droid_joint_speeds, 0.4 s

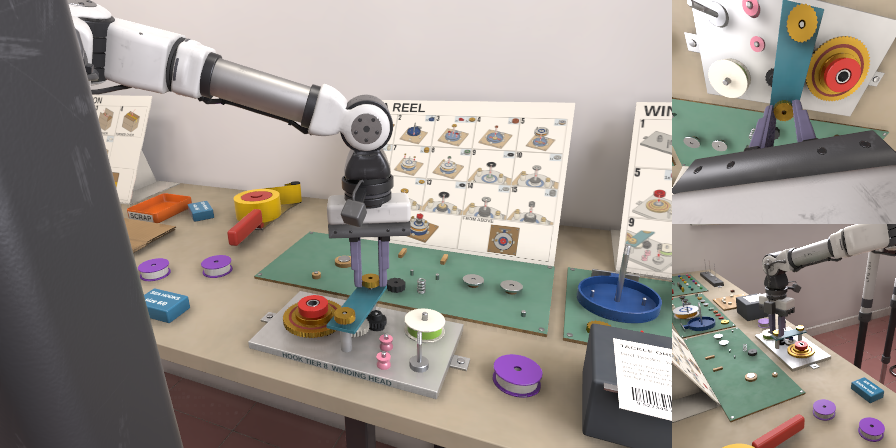R joints -35 103 106 116 85 70 90, 654 -151 70, 0 0 -100, -20 98 0, 24. Torso joints 647. Base. Camera 44 -266 411, 89 24 -38, 24 -97 -5

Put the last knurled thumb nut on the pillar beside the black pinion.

[-0.01, -0.05, -0.03, 0.00, 0.03, 0.07, 2.02, 1.00, 0.000, 0.000, 0.000, 0.000]
